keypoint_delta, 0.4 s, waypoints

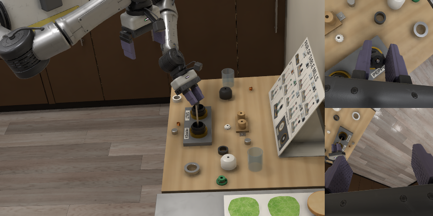R -122 664 1257, 0 100 0, -75 0 -66, 94. L 6 1105 1627, 47 71 -53, -75 0 -67, 24. Base. Camera 2127, -6 57 82, 99 11 0

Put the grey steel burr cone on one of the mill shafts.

R499500500 L497559499514501509498500498 B500500500
